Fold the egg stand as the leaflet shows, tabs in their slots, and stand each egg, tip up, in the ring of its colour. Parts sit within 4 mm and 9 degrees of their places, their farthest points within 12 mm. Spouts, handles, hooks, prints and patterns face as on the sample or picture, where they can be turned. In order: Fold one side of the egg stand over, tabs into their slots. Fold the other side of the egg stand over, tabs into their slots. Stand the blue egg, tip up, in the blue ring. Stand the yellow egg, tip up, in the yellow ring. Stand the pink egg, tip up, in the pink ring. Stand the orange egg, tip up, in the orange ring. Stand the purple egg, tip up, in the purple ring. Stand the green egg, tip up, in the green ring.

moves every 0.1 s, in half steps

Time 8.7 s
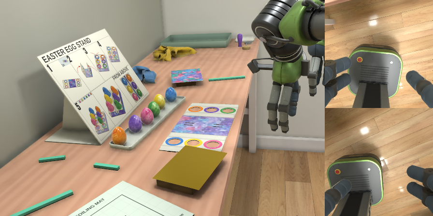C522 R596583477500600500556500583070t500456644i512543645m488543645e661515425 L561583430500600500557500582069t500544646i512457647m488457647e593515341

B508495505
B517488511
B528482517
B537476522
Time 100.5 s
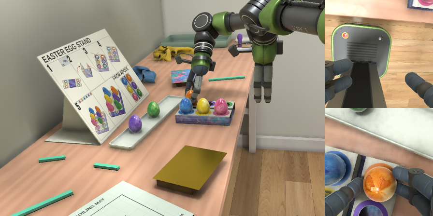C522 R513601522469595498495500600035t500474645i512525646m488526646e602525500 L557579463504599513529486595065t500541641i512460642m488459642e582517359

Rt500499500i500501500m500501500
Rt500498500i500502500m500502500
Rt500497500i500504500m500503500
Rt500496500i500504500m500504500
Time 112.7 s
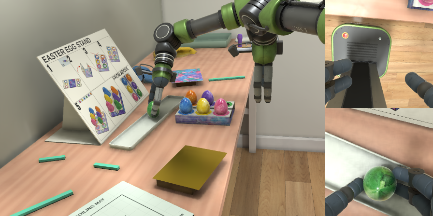C522 R482606515469595498494500600034t500474645i512525646m488525646e574520509 L557579463504599513529486595065t500541641i512460642m488459642e582517359

R504434499
R508408499
R523402499
R554416500500496500500
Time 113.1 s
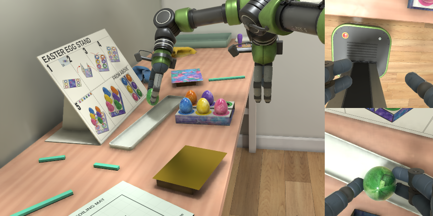C522 R483592515469595498494500600034t500474645i512525646m488525646e579522507 L557579463504599513529486595065t500541641i512460642m488459642e582517359

R590436499500494500500
R617458499500492500500
R630470499500492500500
R633482497500490500500
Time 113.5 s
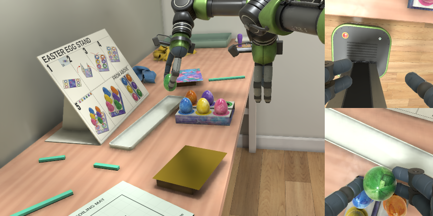C522 R500583515469595497490500600034t500474645i512525646m488525646e596525502 L557579463504599513529486595065t500541641i512460642m488459642e582517359

R633492497499490498500
R632502498499492498500
R632512498499492498500
R630520499500492500500
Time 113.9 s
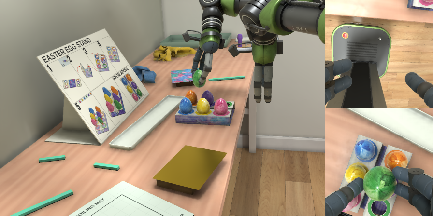C522 R523583515469595495485501599034t500474645i512525646m488525646e613524493 L557579463504599513529486595065t500541641i512460642m488459642e582517359

R623526499500492500500
R585520498
hold
R510504499
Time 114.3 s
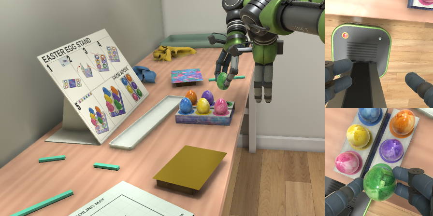C522 R540586514469595494482501598034t500474645i512525646m488525646e623522485 L558579463504599513529486595065t500541641i512460642m488459642e582517359

R500502500501500497500t500505499i500496499m500495499
hold
hold
R501524502
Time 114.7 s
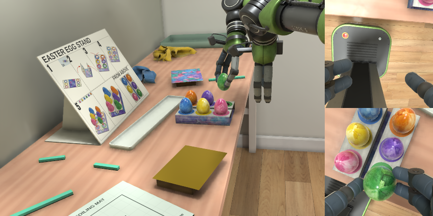C522 R540586514470595494482500598034t500474645i512525646m488525646e623522485 L557579463504599513529486595065t500541641i512460642m488459642e582517359

R501550504
R501568504
R503564501
R502548499t500507499i500495499
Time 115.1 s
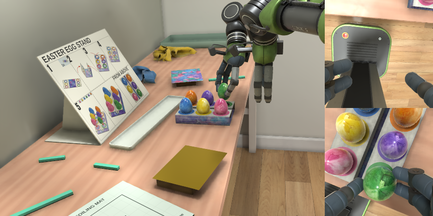C522 R540596515470595494482501598034t500474645i512525646m488525646e621523486 L557579463504599513529486595065t500541641i512460642m488459642e582517359

R500532500t500507498m500494499
R500520500t500505499i500496499m500496499
R500514500t500504499i500497499
Rt500501500i500499500m500499500
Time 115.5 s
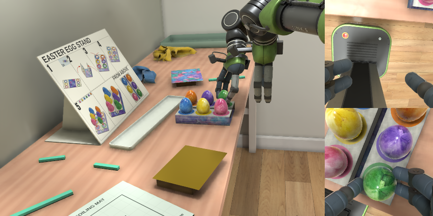C522 R540601515470595494482500598034t500474645i512525646m488525646e620523487 L557579463504599513529486595065t500541641i512460642m488459642e582517359

Rt500499500i500501500m500501500
Rt500498500i500503500m500503500
Rt500497500i500504500m500504500
Rt500496500i500505500m500505500
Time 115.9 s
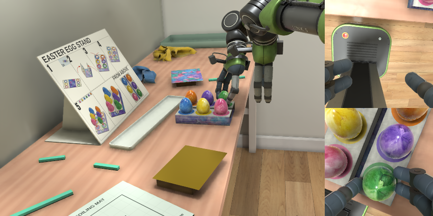C522 R540601515470595494482500598039t500471645i512527646m488528646e620523487 L557579463504599513529486595065t500541641i512460642m488459642e582517359

Rt500496500
Ri500503500
hold
Rm500501500
R502500499
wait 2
R502474499
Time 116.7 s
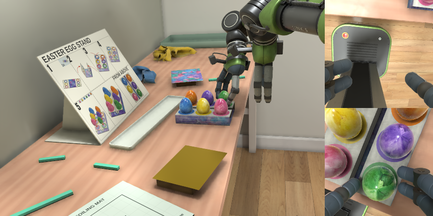C522 R540602515470595494482500598047t500468645i512531646m488532646e620523487 L557579463504599513529486595065t500541641i512460642m488459642e582517359

R500448500
R500428500
R500422500
R501414497
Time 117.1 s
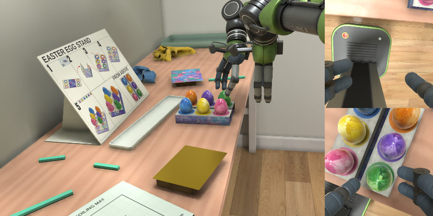C522 R540591515470595494482500598047t500468645i512531646m488532646e622522486 L557579463504599513529486595065t500541641i512460642m488459642e582517359

R501404497
R501394497501502504500
R502396499504506507500
R502426499504506507500
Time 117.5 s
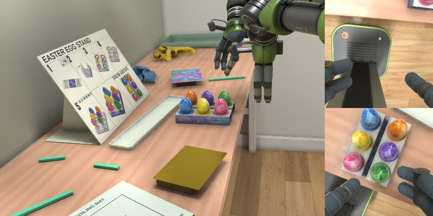C522 R540574515468595496483499599047t500468645i512531646m488532646e624522484 L557579463504599513529486595065t500541641i512460642m488459642e582517359

R502462499
R500490500501502502500
hold
hold
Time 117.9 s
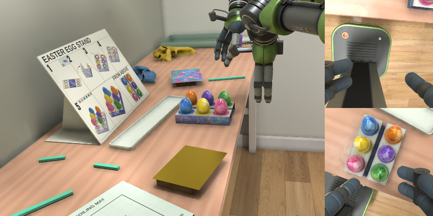C522 R540569515466594497485497599047t500468645i512531646m488532646e625521483 L558579463504599513529486595065t500541641i512460642m488459642e582517359

hold
hold
hold
hold
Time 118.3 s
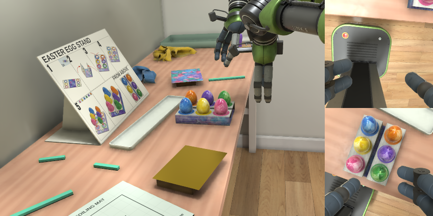C522 R540569515466594497485497599047t500468645i512531646m488532646e625521483 L557579463504599513529486595065t500541641i512460642m488459642e582517359

hold
hold
hold
hold
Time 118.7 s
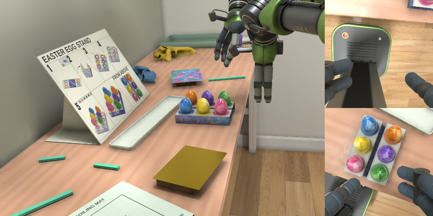C522 R540569515466594497485497599047t500468645i512531646m488532646e625521483 L557579463504599513529486595065t500541641i512460642m488459642e582517359

done
